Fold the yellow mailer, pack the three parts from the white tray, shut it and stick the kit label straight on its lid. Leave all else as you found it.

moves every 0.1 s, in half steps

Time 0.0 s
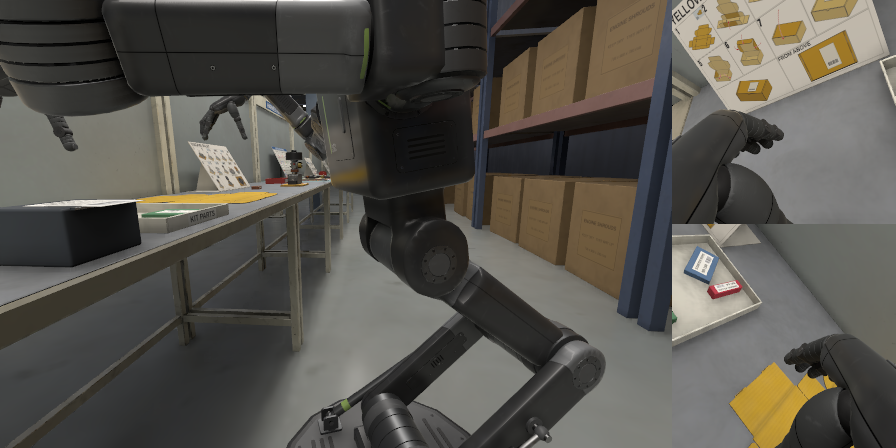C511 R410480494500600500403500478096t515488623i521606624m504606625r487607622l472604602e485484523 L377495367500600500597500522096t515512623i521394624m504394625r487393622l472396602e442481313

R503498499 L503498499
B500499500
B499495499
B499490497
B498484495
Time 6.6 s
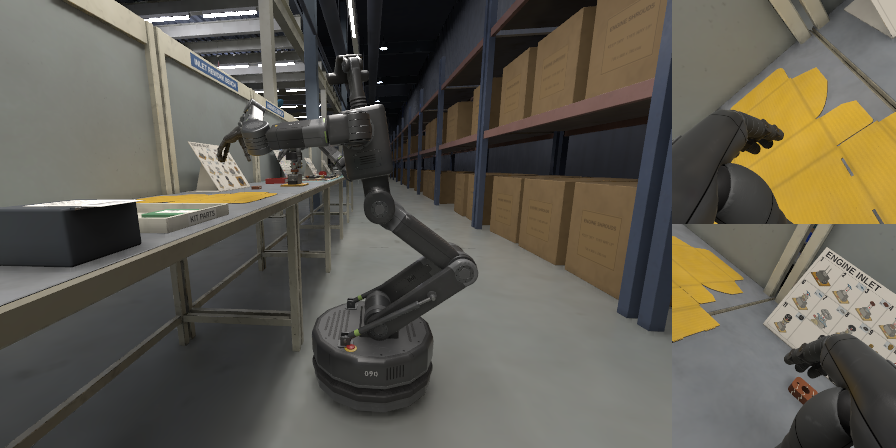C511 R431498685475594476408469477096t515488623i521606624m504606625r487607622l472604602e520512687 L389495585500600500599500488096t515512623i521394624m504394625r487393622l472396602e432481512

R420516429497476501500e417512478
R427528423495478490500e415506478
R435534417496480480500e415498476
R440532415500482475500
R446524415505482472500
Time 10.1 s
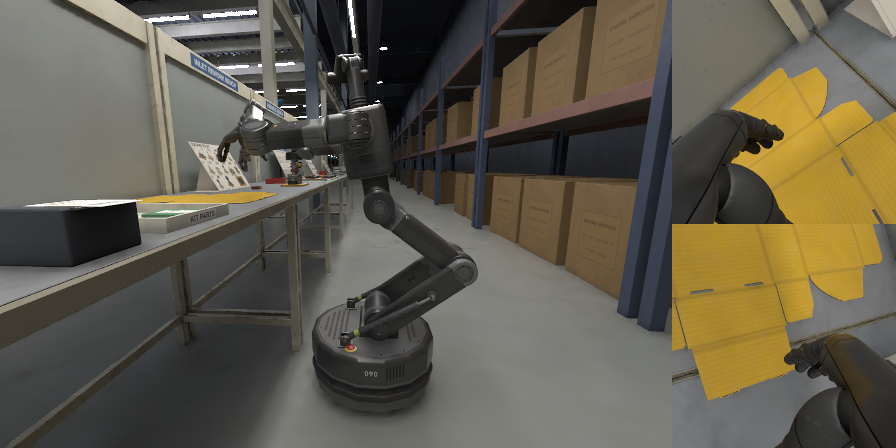C511 R398500635535591523424542450096t515488623i521606624m504606625r487607622l472604602e462480663 L389495585500600500599500488096t515512623i521394624m504394625r487393622l472396602e432480512

Lt527482502i501494497m500494499r500498500
Lt554452492i503477488m500480496r499489496l498497498
Lt557424473i504470481m500466488r497476488l495493495
Lt526411455i504473480m500466484r496471483l491486488
Lt490426458m500478485r497480486l490485486
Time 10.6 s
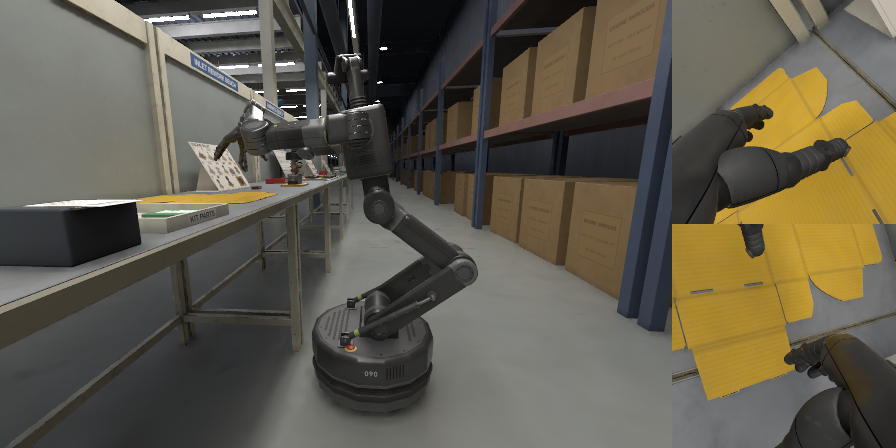C511 R398500635535591523424542450096t515488623i521606624m504606625r487607622l472604602e462480663 L389495585500600500599500488062t579440601i525366607m504361615r485370611l468391599e432480512

Lt478456473m501489491r498490492l493487488
Lt483482489i501496495m501492492r499492492l496494493
Lt491495499i501497496r499493493l498496496
Rt502501500i500501499 Lt496498500l499499499
Rt527518502i501506497m500506499r500502499 Ll499497497
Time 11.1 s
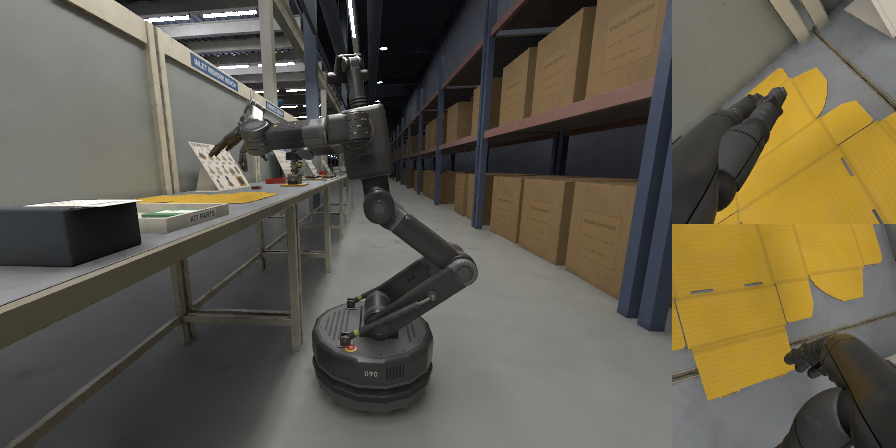C511 R398500635535591523424542450096t515488623i521606624m504606625r487607622l472604602e462480663 L389495585500600500599500488029t556396574i527357598m505347602r483355598l461380589e432480512

Rt554548492i503523488m500519496r499511496l498503498 Li500499499l500500499
Rt557576473i504530481m500534487r497525488l495507495
Rt526589455i504527480m500534484r496529483l491514489 Lt501500500
Rt490574457m501527482r497520487l490516485 Ll499496495
Rt479544472r498510492l493512488
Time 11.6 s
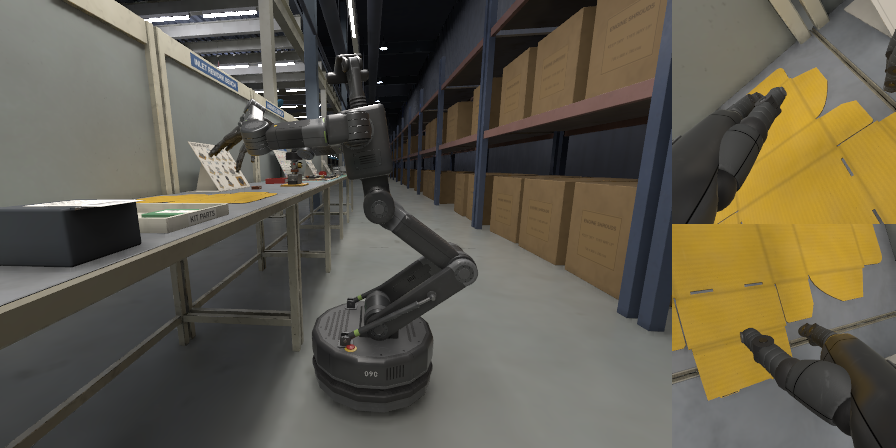C511 R398500635535591523424542450043t574585585i526639602m504647609r484636606l464616594e462480663 L389495585500600500599500488030t557396574i527356596m505347602r483355597l461382591e432480512

Rt488516489i501504495m500507493r499508491l497505494 Lt498500500
Rt492505498i501503496l498503496 Lt499500500
Rt495502501r499505495l499504495 L500498481499504497500e498494482
Rt495501502l499504495 L496500444496512492500e496480437
Rt498501500i500501499e501490503 L489502406495520490500e497474402
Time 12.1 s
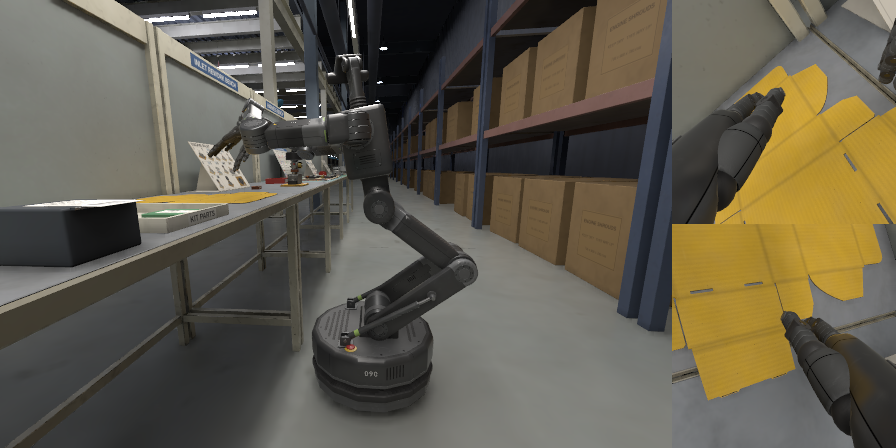C511 R398500635535591523424542450030t556603575i527643597m504654602r482645597l461620589e462480663 L389496581502600498599497484030t555396574i527356596m505347602r483355597l461380589e431479507

R501496496 L488502391494524487500e503486398
Re501486504 L491504389494524485500
L491504394494524485500
R502496501500502500500t501500500 L489504395492522485500
L489502393492524485500
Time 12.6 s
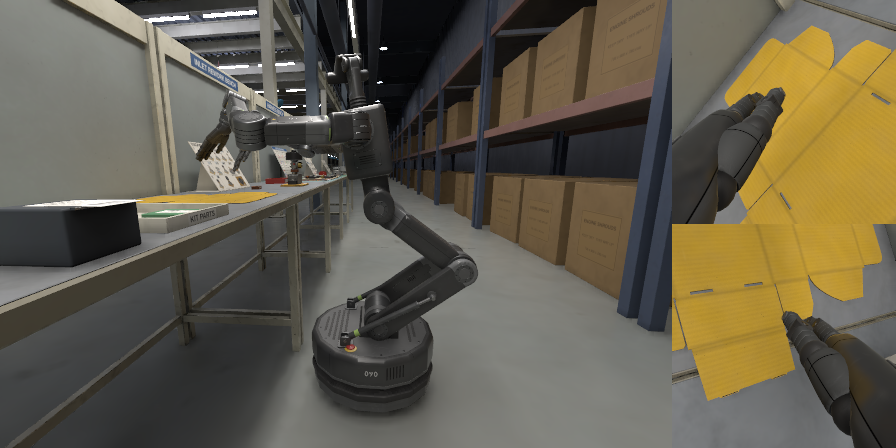C511 R398500635536591523424542451030t556604574i527644596m504654602r482645597l461620589e463478664 L386497553513599491592484464030t555396574i527356596m505347602r483355597l460380588e434478484

L489502393492524485500
L490504391494524487500
Rt498501500 L489504395494522487500
L489504393492522487500
L491504396492524487500e517490461
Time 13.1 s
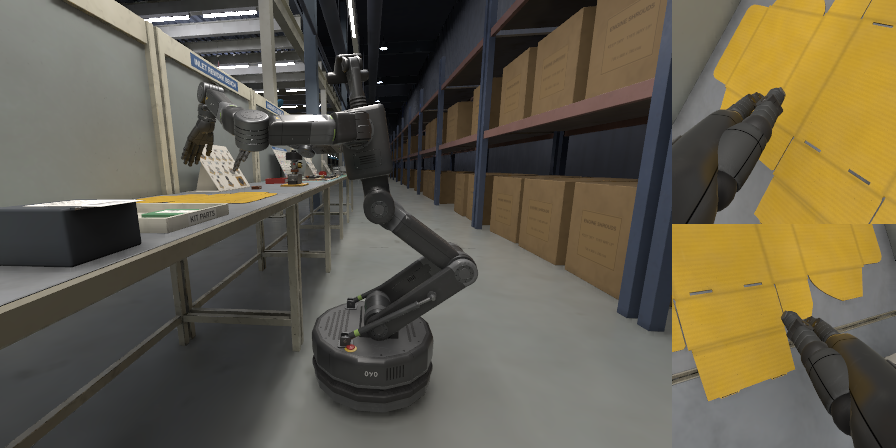C511 R398500635536591523424542451030t556604574i527644596m504654602r482645597l461620589e462478664 L383498525522596481580471447030t555396574i527356596m505347602r483355597l460380588e439479469

R502498501t500499500 L491504394492524485500e516488465
R502498501502500501500t501499500 L489502393492524485500e513488473
Rt500499500 L489504395492524487500e511490480
Rt500501500 L492502411493520489500
L498500451496512494500
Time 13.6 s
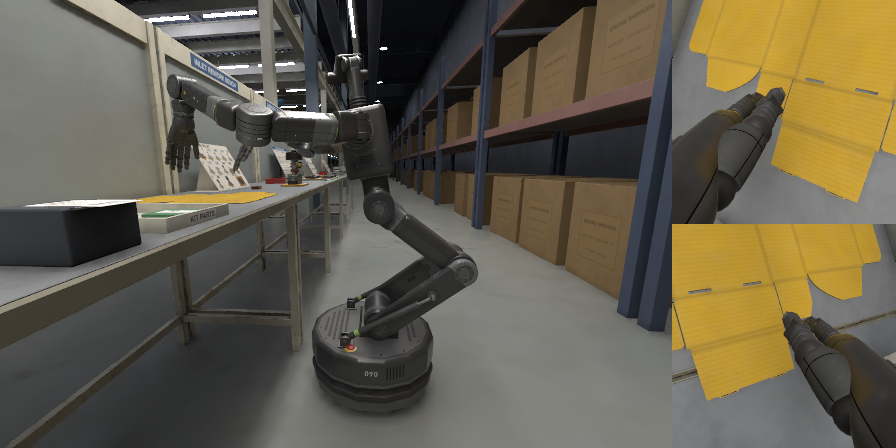C511 R397500635535591523424542451030t556603574i527644596m504654602r482645597l461620588e462478664 L381500499529591470563459435030t555396574i527356596m505347602r483355597l460379588e442476462

hold
hold
hold
hold
hold
hold
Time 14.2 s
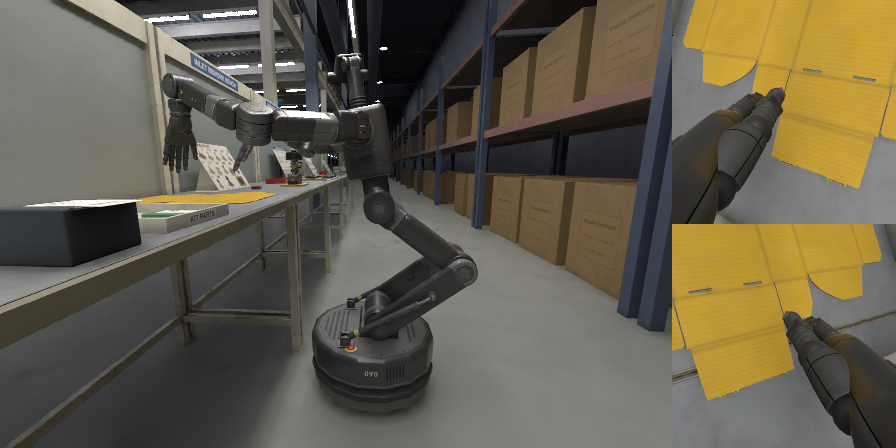C511 R398500635536591523424543451030t555604574i527644596m504654602r482645597l461621588e462478664 L381500496529590469562457434030t555396574i527356596m505347602r483355597l460379588e443476462

L504496501
Ll500501501
Ll500498497
L503496499
hold
R502500501 L502500501
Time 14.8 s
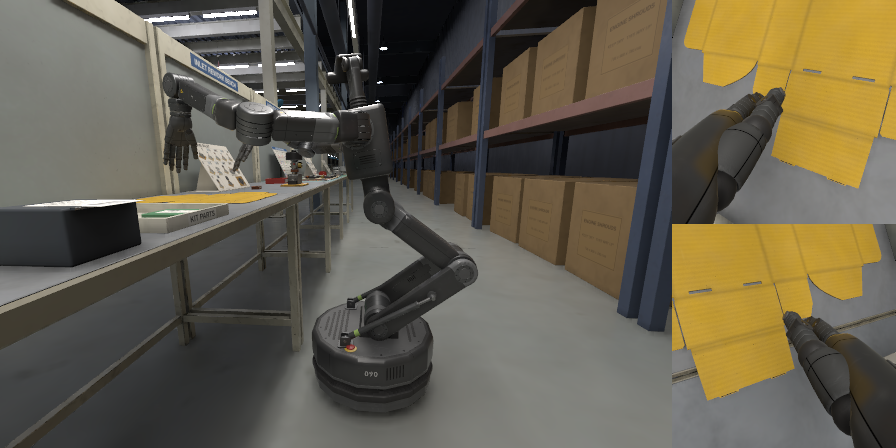C511 R398500635536591523424543451030t555604574i527644596m504654602r482645597l461621588e462478664 L381500496529591469562457434030t555396574i527356596m505347602r483355597l461380588e443476462

R496526499 L498526499
R489560496 L493560496
R483582494 L488582492500498500500
R483584494500498500500 L486584491
R487576494 L489574494
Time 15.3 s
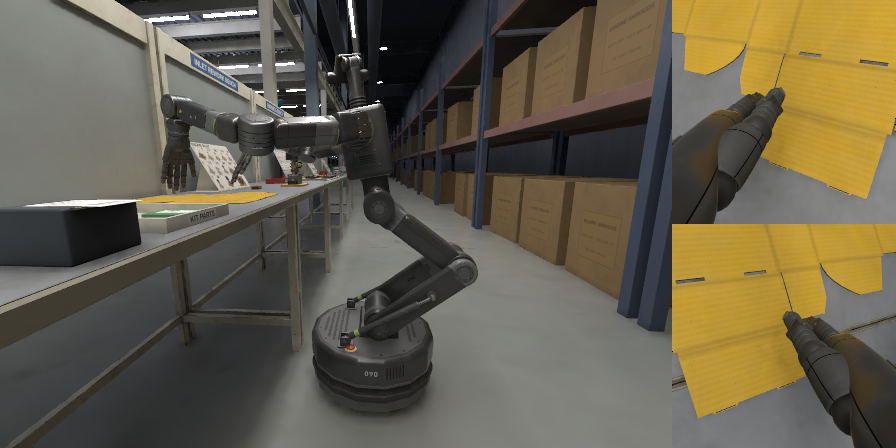C511 R394517634536590524424543451030t555604574i527644596m504654602r482645597l461621588e462485663 L378517495530590469562457434030t555396574i527356596m505347602r483355597l461379588e444483461

R491564495 L493562496
R497546497 L498546499
R500534500 L502534501
R502518501 L502518501
hold
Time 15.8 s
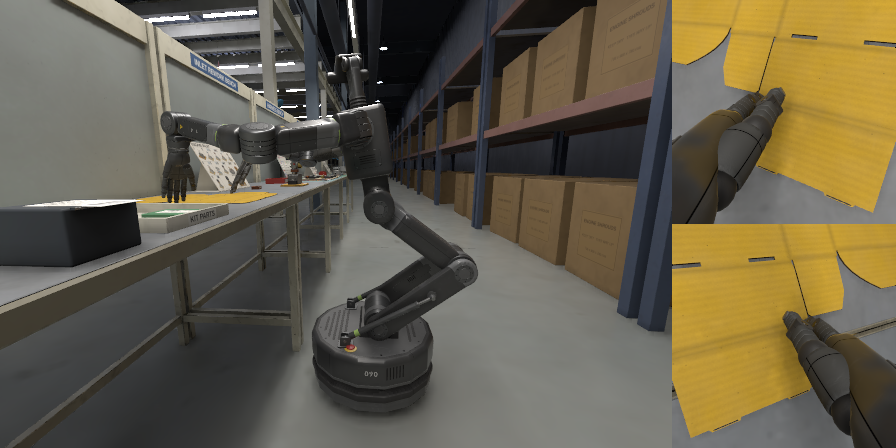C511 R393527633536590524424543451030t555604574i527644596m504654602r482645597l461621588e463491662 L377526495529590469562457434030t555396574i527356596m505347602r483355597l461379588e445489461

Rm500501498 L502498501
hold
Rm501501499
R506498496m500499501 L506496502
R516498484 L518496510
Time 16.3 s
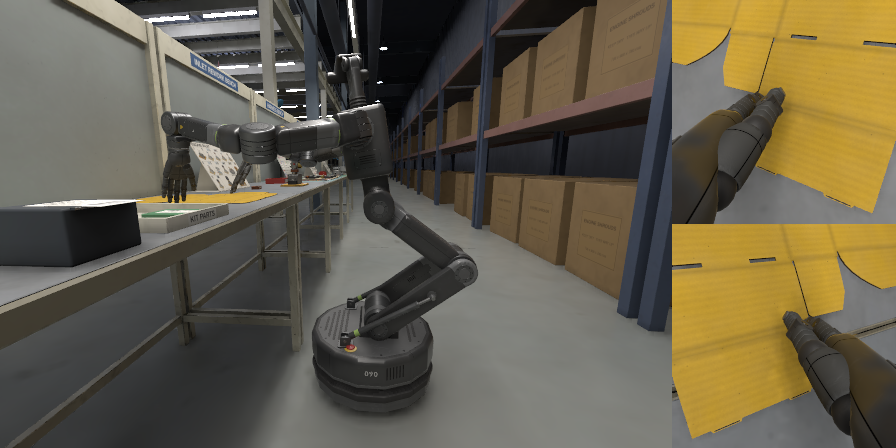C511 R393527633535591524424543451030t555604574i527644596m504655600r482645597l461621588e463491663 L377527495529591469562458434030t555396574i527356596m505347602r483355597l461379588e445489460

R526498479m500500499 L532498517e510500484
R538498481m501499501 L542498512l500501501
R550498489 L551498505l499498497
R559498494 L561498499
R568498498e536506537 L570498500m501500500
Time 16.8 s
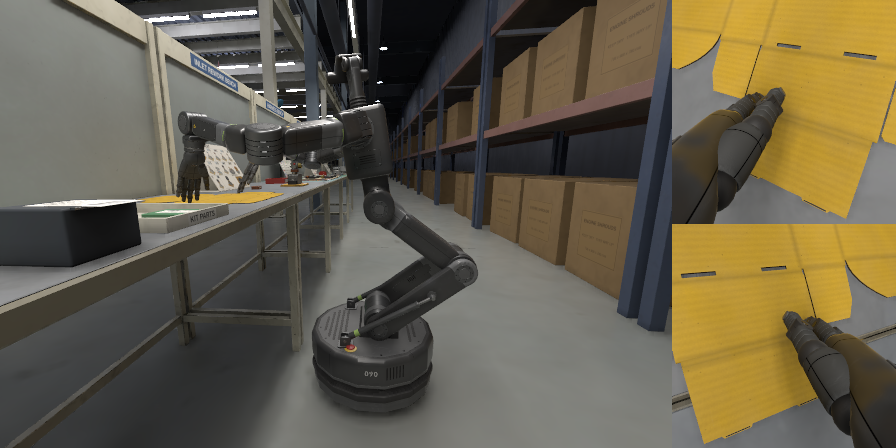C511 R405527629535591524424542451030t555604574i527644596m504654601r482645597l461621588e468494668 L390526497528591469563458434030t555396574i527356596m504346601r483355597l460380588e450490453

R576498500m501499502 L577498498
R582498502m501498502 L580498500
R582500502 L582498502
R583500505m500499502 L583498505
R582498506m500499502 L582498506m500501501
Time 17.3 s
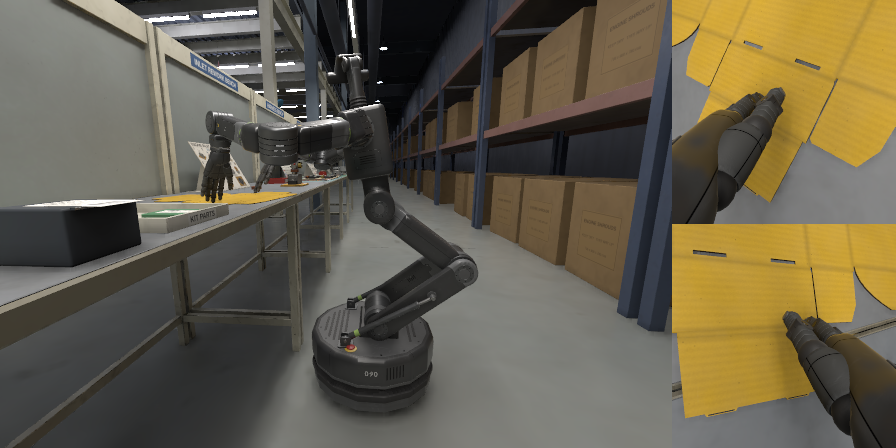C511 R425527630535591524424542451030t555604574i527644596m504655601r482645597l461621588e481495679 L410526497528591469563458434030t555396574i527356596m505345601r483355597l460379588e461491442

R582498508 L582498508
R583498511m501499501 L583498511
R579500516m501499502 L579500516m500501501
R573500522m501499501 L573498522e520490484
R555492525 L554490520
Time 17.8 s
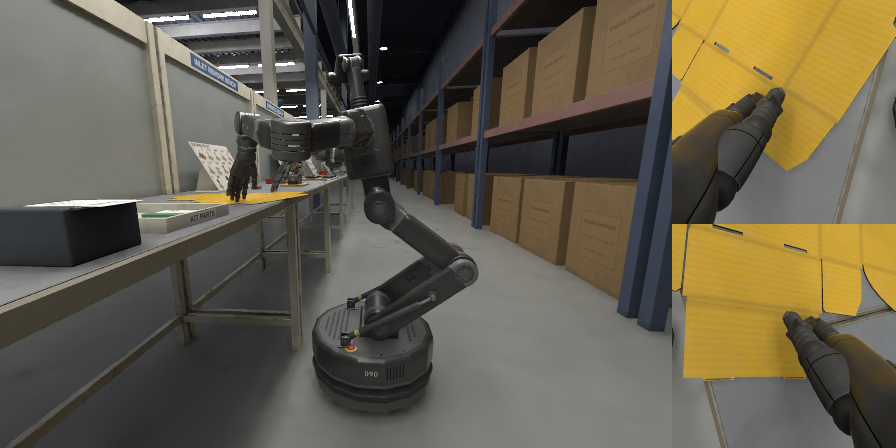C511 R445526634534591524424542451030t555604574i527644596m505655601r482645597l461621588e497494688 L430526502528591469563458434030t555396574i527356596m504346601r483355597l460379588e470489435

R525474519m500497502 L524472510m500502501
R504452514m500498501 L501452498m500501500
R494428511m499503497 L492430491m500499500
R497430508 L495430490m500499500
R501456504m499503496 L500456494l500501501
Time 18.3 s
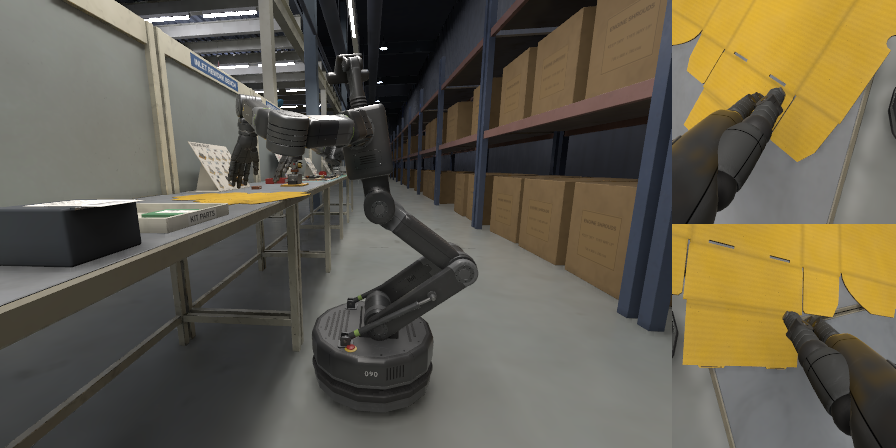C511 R446514637535591524424542451029t555604574i527644596m504652604r482645597l461621588e498489689 L430514501529591469562458434030t555396574i527356596m504346602r483355597l460379588e468485436

R502484501m500502497 L503484499l500498497
Rm500502497 Lm500500499
hold
hold
hold
B497500500
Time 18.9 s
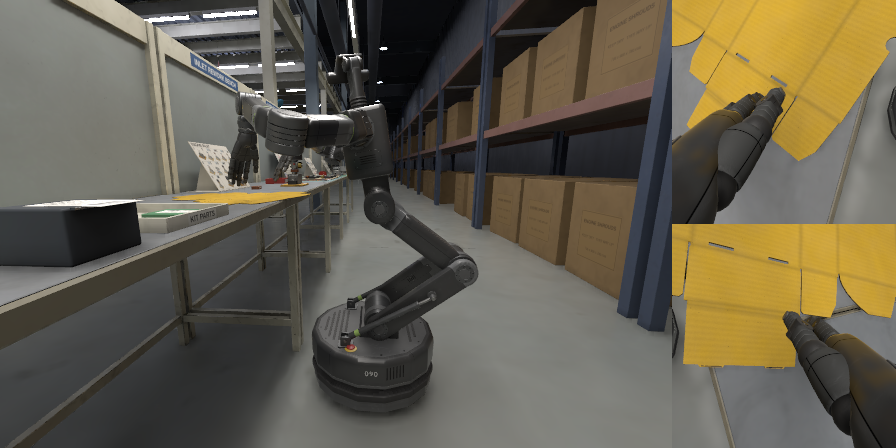C511 R446513637536590524424543451028t555604574i527644596m504651605r482645597l461621588e497488689 L430512501529591469562458434029t555396574i527356596m504347602r483355597l461379588e467485436

B487499501
B471498503
B456497504
B449496504
B448496504
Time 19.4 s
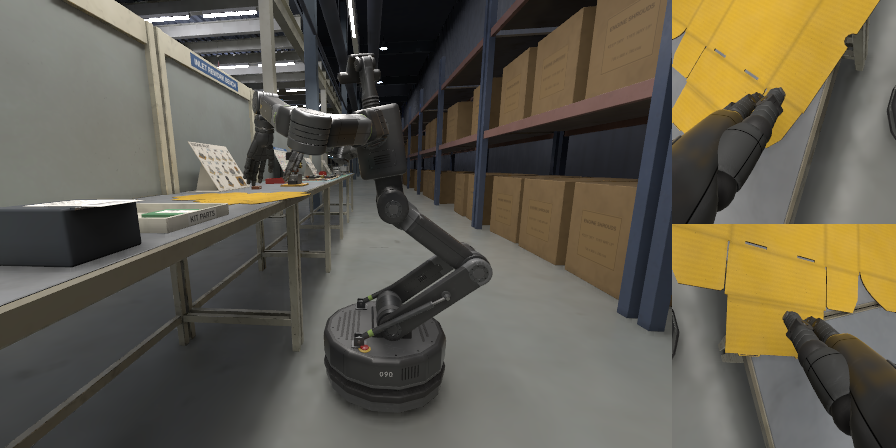C511 R458512636535590524425543450028t555604574i527644596m504651605r482645597l461621588e512488688 L444512499530591469563458435029t555396574i527356596m504347602r483355597l461379588e485485434

B456497504
B471498502
hold
hold
hold
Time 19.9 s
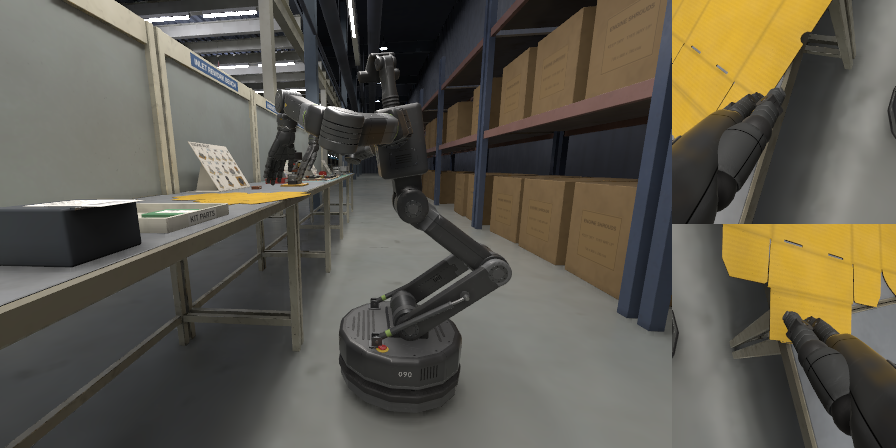C511 R474513634535591524425543449028t555604574i527644596m504651605r482645597l461621588e524488687 L461512498529591470563458435029t555396574i527356596m504347602r483355597l461379588e498485434

hold
hold
Ll500501501
Ll499498497
hold
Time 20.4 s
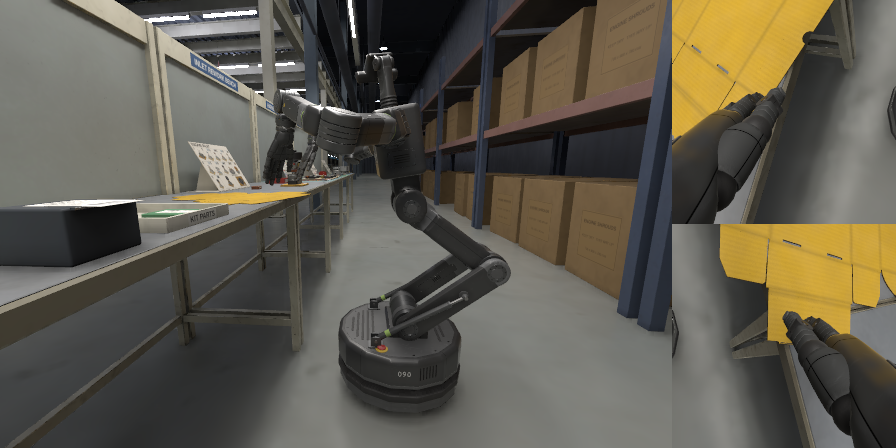C511 R474512634535590524425543449028t555604574i527644596m504651605r482645597l461621588e524488687 L461512498529591470563458435029t555396574i527356596m504347602r483355597l461381590e498485434

hold
hold
R497500501499500502500 L505498504
R465510511493496508500 L516502520502508501500
R427520524486490516500 L527504539502514501500l500498497
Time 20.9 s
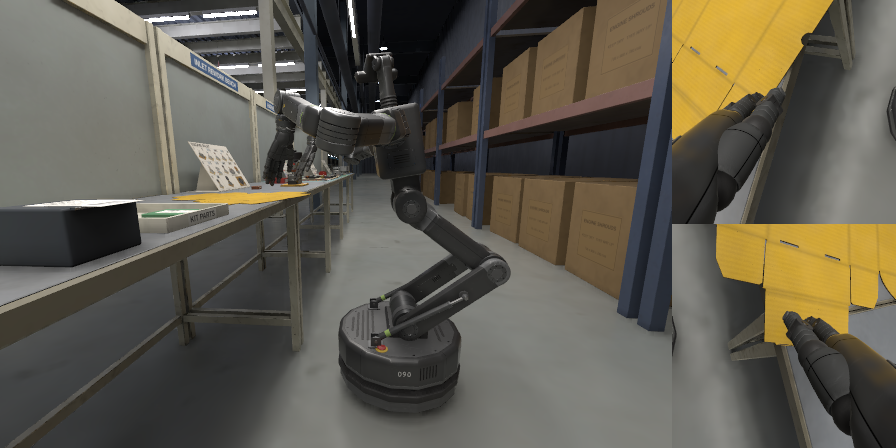C511 R471513635533592523425540448028t555604574i527644597m504651605r482645597l461621588e524489687 L461513499529591470562458434029t555396574i527356596m504347602r482355597l460379588e497485434

R405528531480488521500 L534506549501518503500
R403530531480488523500 L535506552501518503500
R403530531482488523500 L537508553502520501500
R403528531482488523500 L537508553504518501500
R403528531482490523500 L536506550504518501500
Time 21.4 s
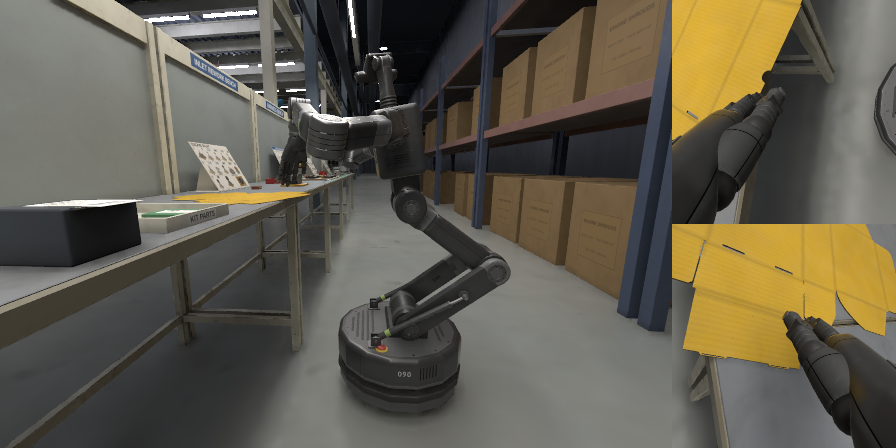C511 R445521642514599509426517435028t555604574i527644596m504651605r482645597l461621588e521495684 L470515512522592467551460424029t555396574i527356596m504347602r483355597l461380588e491488440

R403530531481490525500 L536506550504518501500
R403530531482488523500 L534506549502518501500
R403530531482488523500 L534508549502518501500
R401530530482488523500 L536508550502518501500
R409526526484490522500 L533506545504516501500
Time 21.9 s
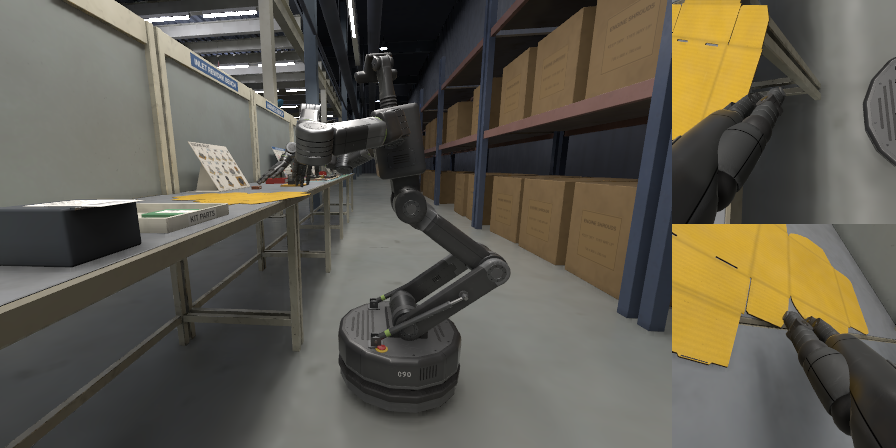C511 R419530650495600492432491428028t555604574i527644597m504651605r482645597l461621588e510501676 L478517526516592465538462416029t555396574i527356596m504347602r483355597l461380588e482491449

R442516516489494515500 L524502529502512501500
hold
hold
R503494497501500503500
L501500498
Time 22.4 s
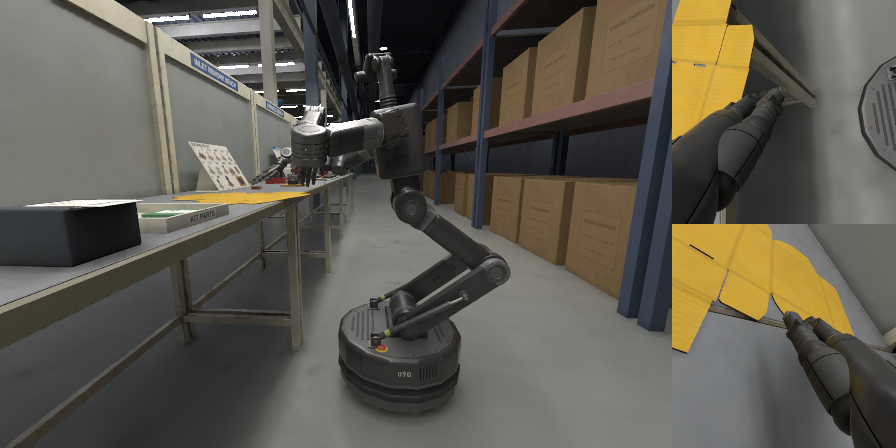C511 R411532652489598487435483426028t555604574i527644596m504651605r482645597l461621588e505502672 L481518529514593465534462414029t555396574i527356596m504347602r483355597l461379588e479492453

R506494494503502497500 L477500492500496500500
R522486486510504491500e510488514 L436498483500492500500
R532478479513508487500e516482520 L405496475500488500500
R537476477513510485500 L394496471498486499500
R537478477514510484500 L396496471498488499500
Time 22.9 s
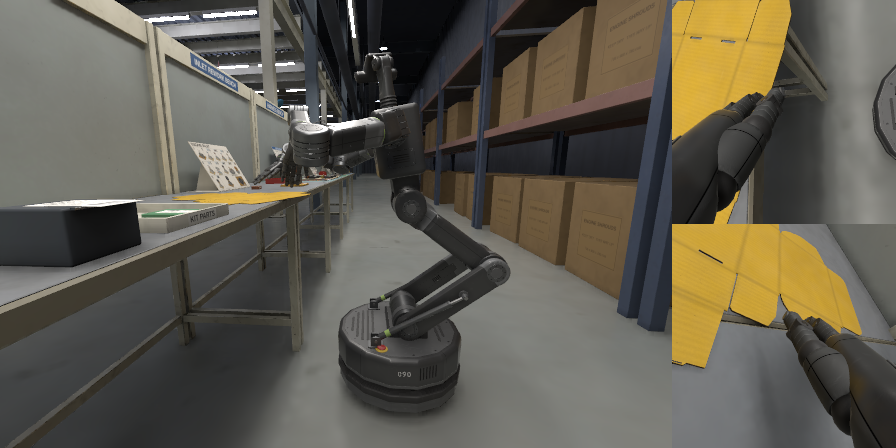C511 R416530649495600494431492428028t555604574i527644597m504651605r482645597l461621588e508500675 L467517526516592466539462416029t555396574i527356596m504347602r482355597l461379588e481491451

R537478479514508484500 L396496471498488499500
R535478478514508484500 L394494471499488502500
R535478478512508483500 L396494471499488502500
R537478479512508483500 L396494471497488501500
R537476479513508485500 L395496473497488501500e475482530
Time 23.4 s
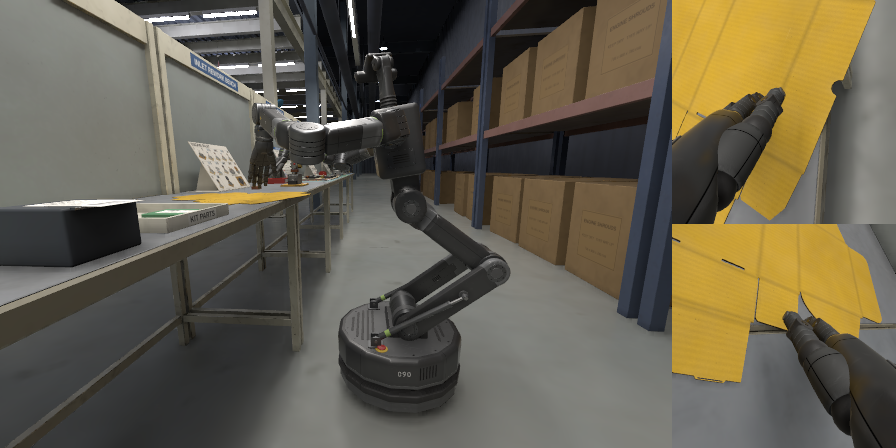C511 R426524644511599507425512435028t555604574i527644597m504651605r482645597l461621588e509496677 L437517518522592467548460422029t555396574i527356596m504347602r483355597l461379588e477490455

R537478479513508485500 L395496473497488501500
R537478477514510484500 L393496473499486502500
R535478478514510484500 L398494472497488501500l500501501
R535478478514508484500 L396494471497488501500l499498497
R535480478511508485500 L399494475497488501500
